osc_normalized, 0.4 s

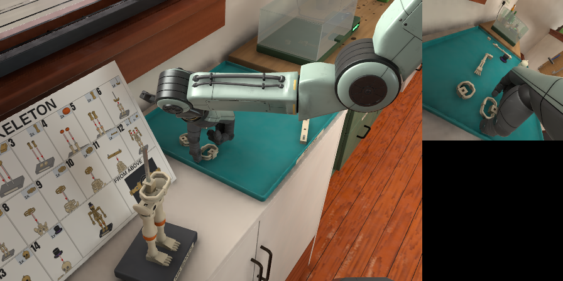R 566 25 28, 0 0 -100, -15 -99 0, 40, tips 19 15 149, 20 97 150, 8 52 90, -14 48 79. Camera 165 718 694, 38 -68 -63, -87 -49 0

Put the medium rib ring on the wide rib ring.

[0.002, -0.001, -0.016, 0.000, 0.000, 0.000, 0.34, 0.000, 0.020, 0.000, 0.000, -0.014, 0.000, 0.000, 0.000, 0.000, 0.000, 0.000, 0.000]
